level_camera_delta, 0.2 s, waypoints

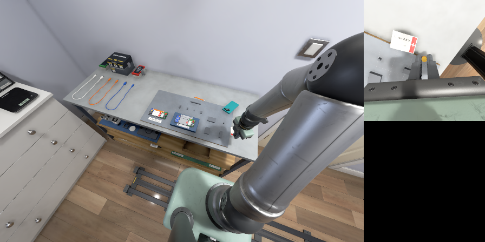R 307 643 308, 0 100 0, 21 0 -98, 10. Base. Camera 707, 0 85 53, 100 0 0

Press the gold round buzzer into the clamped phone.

R452492520500496500490 B500500500
